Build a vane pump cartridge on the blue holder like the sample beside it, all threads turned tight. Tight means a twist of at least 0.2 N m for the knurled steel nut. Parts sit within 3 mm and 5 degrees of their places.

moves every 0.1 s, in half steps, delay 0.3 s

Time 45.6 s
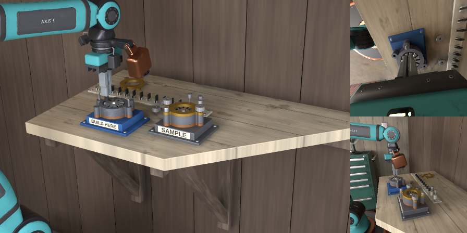C524 R446653633500600500551501586003

R501508498
R501512498
R501512498
R499514498
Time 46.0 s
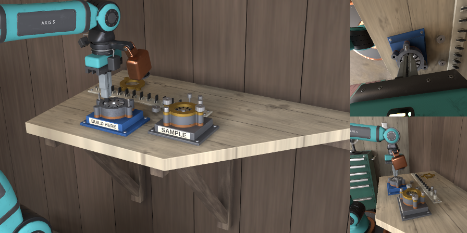C524 R446654633500600500551501586003

R499512498
hold
hold
hold
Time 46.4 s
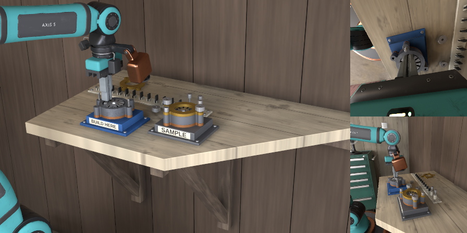C524 R446656633500600500551501586003

R501498498500500500512
hold
hold
hold
hold
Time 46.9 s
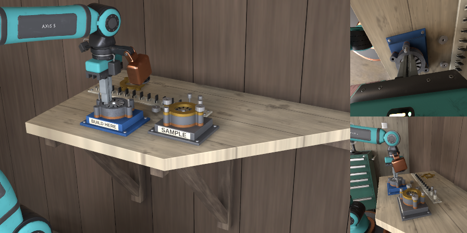C524 R446657633500600500551500586004

R498486499501494498500
R498464501501486498500
R498440516500468500500
R498422539500450500500
